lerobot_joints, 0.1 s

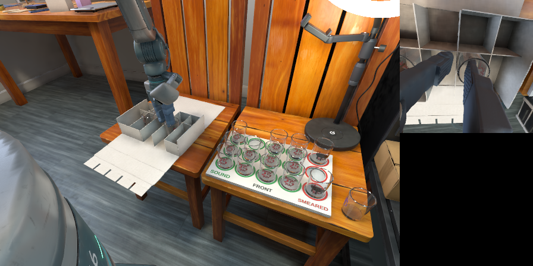R joints -54 72 82 -10 29 -140, 395 464 480, 4 -9 -100, 38 -92 10, 23. Torso joints 32. Base. Camera 249 -139 901, 31 72 -62, 90 -44 -7
{"j1.pos": -53.8, "j2.pos": 71.8, "j3.pos": 81.8, "j4.pos": -9.5, "j5.pos": 29.5, "j6.pos": -140.0, "grip.pos": 25, "t1.pos": 32.1, "forward.pos": 0.0, "left.pos": 0.0, "turn_left.pos": 0.0}

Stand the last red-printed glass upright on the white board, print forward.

{"j1.pos": -53.8, "j2.pos": 71.8, "j3.pos": 81.7, "j4.pos": -9.5, "j5.pos": 29.6, "j6.pos": -140.1, "grip.pos": 25, "t1.pos": 32.1, "forward.pos": 0.0, "left.pos": 0.0, "turn_left.pos": 0.0}
